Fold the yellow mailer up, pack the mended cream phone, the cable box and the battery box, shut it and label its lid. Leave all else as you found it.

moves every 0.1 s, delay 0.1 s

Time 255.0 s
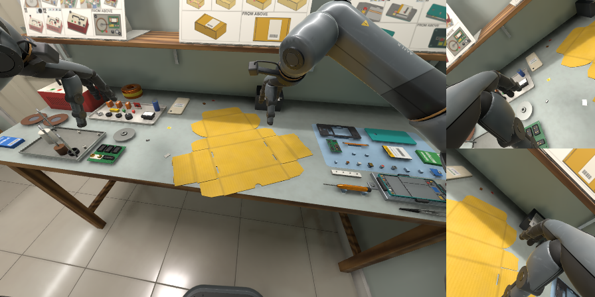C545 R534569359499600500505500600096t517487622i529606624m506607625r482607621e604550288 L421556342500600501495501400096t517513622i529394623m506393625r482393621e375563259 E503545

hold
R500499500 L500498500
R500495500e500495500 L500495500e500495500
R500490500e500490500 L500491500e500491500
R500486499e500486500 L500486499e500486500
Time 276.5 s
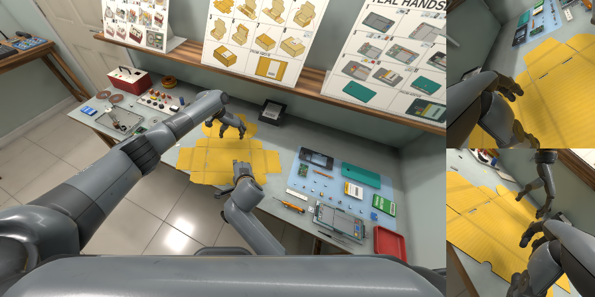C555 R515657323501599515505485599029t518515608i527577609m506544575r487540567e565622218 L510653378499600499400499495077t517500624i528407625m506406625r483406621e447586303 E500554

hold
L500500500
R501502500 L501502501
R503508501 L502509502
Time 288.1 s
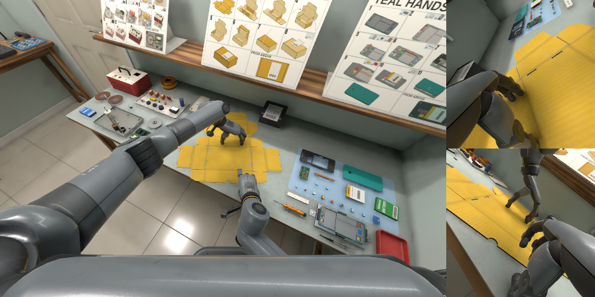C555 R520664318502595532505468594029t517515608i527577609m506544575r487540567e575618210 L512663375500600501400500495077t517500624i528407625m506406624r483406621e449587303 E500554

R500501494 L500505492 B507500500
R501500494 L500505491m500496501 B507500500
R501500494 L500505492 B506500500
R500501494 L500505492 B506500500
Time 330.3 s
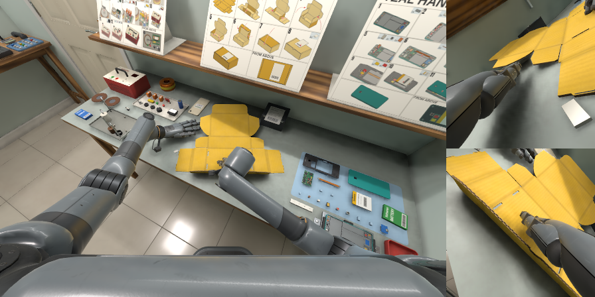C555 R508660325503597475491525596028t558603574i533643597m506653601r478645597e572621251 L451671389530593521423537448026t558397574i533361602m506347601r478356597e426601289 E500554

L502500498
Li500501500
L501501502i500497496
hold
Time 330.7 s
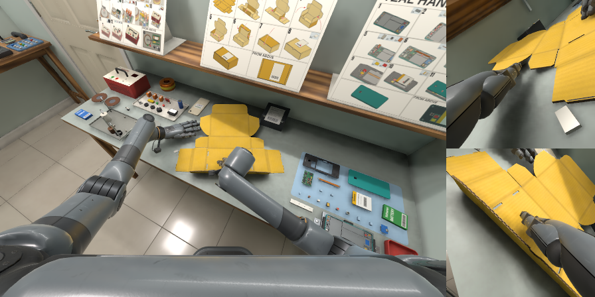C555 R508660325503597475491525596028t558603574i533643597m506653601r478645597e572621251 L451670387531593521423538449026t558397574i533362602m506347601r478356597e424604286 E500554

hold
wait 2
Li500501500
L500503503i500497496
L500504504
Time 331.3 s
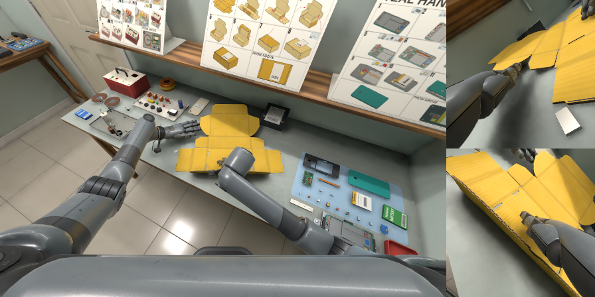C555 R508660325503597475491525596028t558603574i533643597m506653601r478645597e572621251 L451670387531593521423538449026t558397574i533361601m506347601r478356597e424604286 E500554

hold
hold
L499502501i500501500
Li500497496
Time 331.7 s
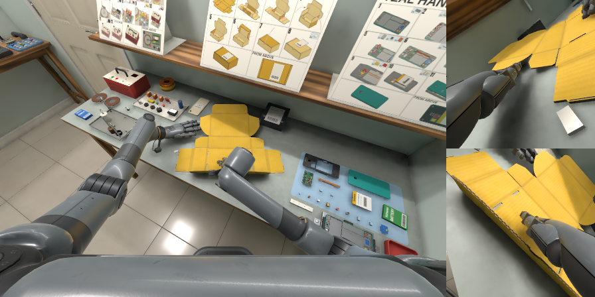C555 R508660325503597475491525596028t558603574i533643597m506653601r478645597e572621251 L451671388531593521423538449027t558397574i533360600m506347601r478356597e425603287 E500554

R502512498 Le498504497
Re495507506 L500501502e496510495
R501511498e494511508 Le494516493
Re494514509 Li500501500e493519492
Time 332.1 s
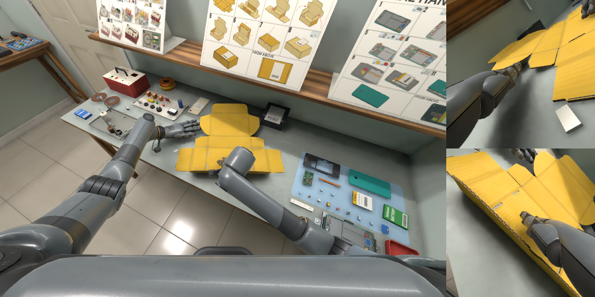C555 R508658325503597475491525596028t558603574i533643597m506653601r478645597e572621251 L451669387531593521423538449027t558397574i533360600m506347601r478356597e424604286 E500554

Re493516509 Le493520493
R501512499e493516508 L500502502i500497496e494518494
Re493514508 Le495516495
Re494510507 L500503502e497512497
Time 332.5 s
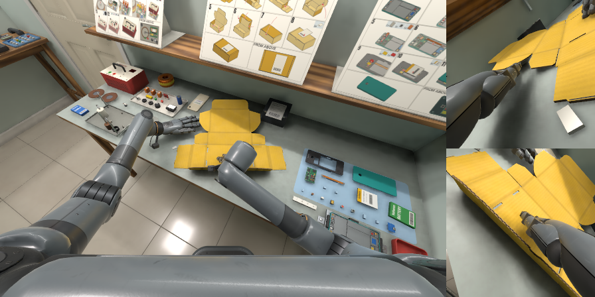C555 R508651325503597475491525596028t558603574i533643597m506653601r478645597e572621253 L451662387531593521423538449025t558397574i533363603m506347601r478356597e421605283 E500554

Le498506498
hold
hold
Li500501500
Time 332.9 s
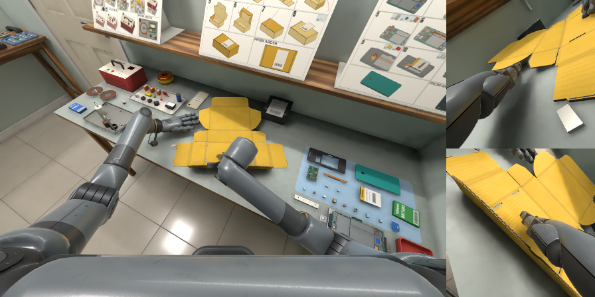C555 R508648325503597475491525596028t558603574i533643597m506653601r478645597e571621254 L451659387531593521423538449026t558397574i533360600m506347601r478356597e420605282 E500554

Li500497496
hold
L506503506
L516507512
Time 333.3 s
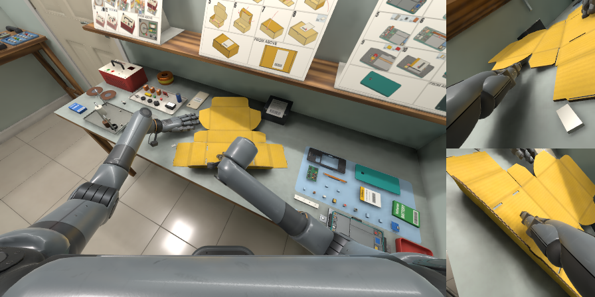C555 R508648325503597475491526596028t558603574i533643597m506653601r478645597e571621254 L451659388531593521423538449026t558397574i533361601m506347601r478356597e420605282 E500554

L524506514
L528500512
L524491507499502500500i500501500
L515482503499505500500i500497496
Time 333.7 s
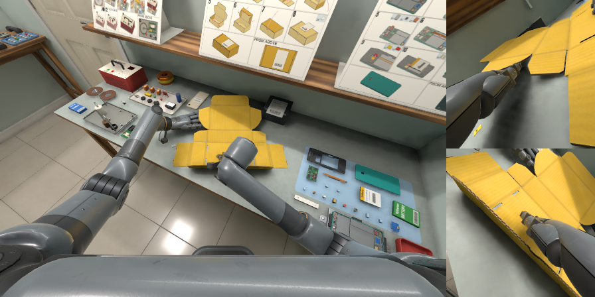C555 R508648325503597475491525596028t558603574i533643597m506653601r478645597e571621253 L462660392531593521423538449026t558397574i533360600m506347601r478356597e426603287 E500554

L508474499500508500500
R500512496 L503469494500511500500
R500512496m500486515 L500470487500513500500
Rm500485516 L499474481500515500500i500501500
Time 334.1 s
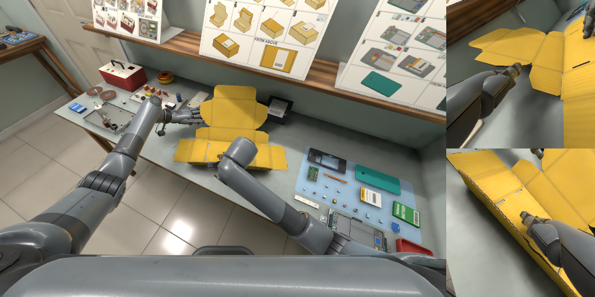C555 R508648325503597474492526596029t558603574i533643597m506655599r478645597e571621253 L464648389534593516416538460027t559397574i533360601m506347601r478356597e424601288 E500554

Rm500485516 L498484477499517500500i500496495
R500512497m500486515 L499490476499518499500
Rm500485515 L500497476499518499500i501494492
L501503477499518500500i501495492
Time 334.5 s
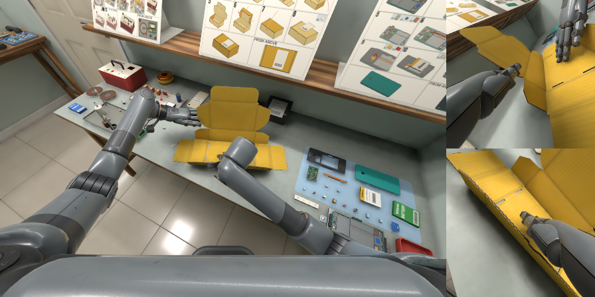C555 R508649325503597474492526596030t558603574i533643597m506656599r478645597e571621253 L464642378537593508409537483026t558397574i533360601m506347601r478356597e420600287 E500554

L502509477499516500500i501496493
L503514476499511500500i500497494
R500513497m500483516 L504519474499506500500i500498495
Rm500483517 L503523473500503500500i500498495
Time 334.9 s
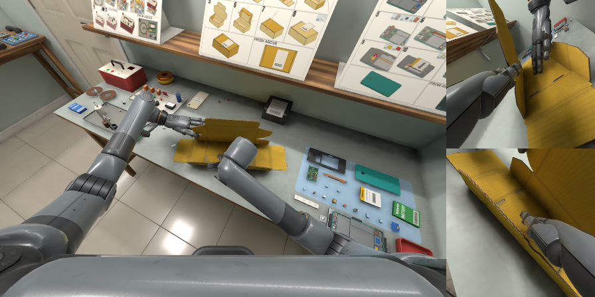C555 R508649325503597475492525596029t558603574i533643597m506655598r478645597e571621253 L465646367538593499407538501028t558397574i533357596m506347601r478356597e419601286 E500554

Rm500482517 L503524477i500500497
Rm500480518 L503522483i500502500
L503517488i500501501
Rm500480518 L503512493i499504505
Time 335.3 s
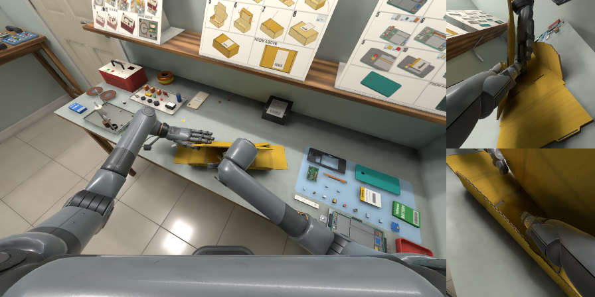C555 R508649325502597476492524597028t558603574i533643597m506653600r478645597e571621253 L466653359539592499408539500031t558397574i534352587m506347601r478356597e417607277 E500554

Rm500481517 Li499505508
Rm500482516 Li499507510
Rm500481517 Li499507511
Li499508512
Li499509512
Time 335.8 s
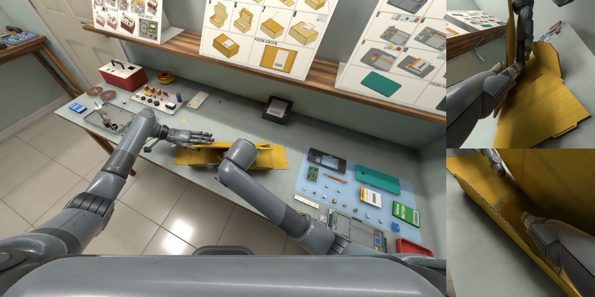C555 R508649325502597477492524597028t558603574i533643597m506652602r478645597e572621253 L466654358541591498409541499031t558397574i534351586m506347601r478356597e417608276 E500554

Li499510513
R501513497m500482516 Li499511514
Li498511514
L502508498i498511514
Li498511514
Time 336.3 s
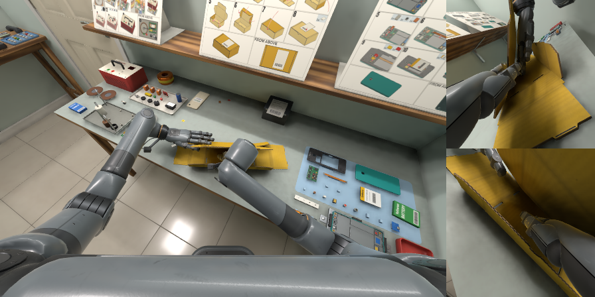C555 R508649325503597477492524597028t558603574i533643597m506653602r478645597e572621253 L466654358542591498409542499031t558397574i534352589m506347601r478356597e418608276 E500554

Li498512514
Li498513515
Li498514516
Rm500483516 L502504505502504507500i498515516
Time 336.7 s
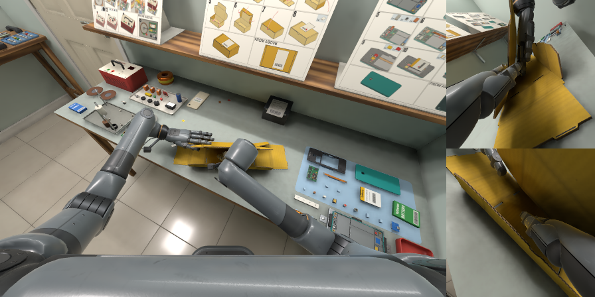C555 R508649325503597477492524597028t558603574i533643597m506653602r478645597e572621253 L466654358542591498409542500030t558397574i534353591m506347601r478356597e418608276 E500554

L501496516503505510500i498515517
L499491527504503510500i498515515
Rm500482517 L496489533503500507500
L493491534502494505500t498499500i499510508
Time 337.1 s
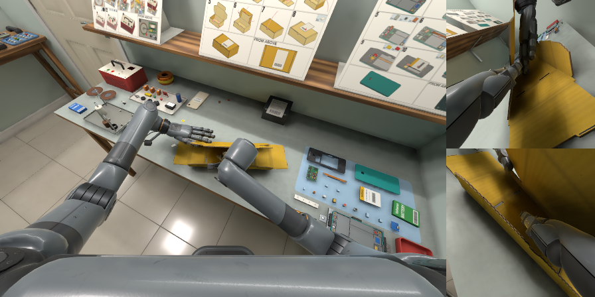C555 R508649325503597476491524597028t558603574i533643597m506653601r478645597e571621253 L466651364536593499407536503026t560397574i533362602m506347601r478356597e419604283 E500554

L490497531502488503500t498499500i499505504
Rm500483516 L483501526502485501500i500502502
Rm500482516 L475501521501485500500t501500500i500496497
R500513497 L466497515501486500500i501491492
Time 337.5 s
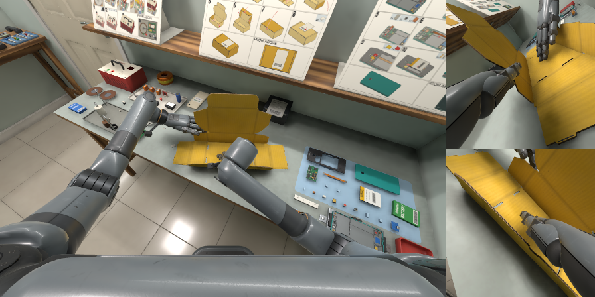C555 R508648325503597476491524597028t558603574i533643597m506653602r478645597e571621253 L461648376533594506406533490021t558397574i532371609m506347601r478356597e420600288 E500554

L459489508501488500500i501490491
Rm500484515 L463481497500490501500i501492492
Rm500484514 L477475486500491502500t499500500i501494494e473506471
L493472478499493504500e475508466
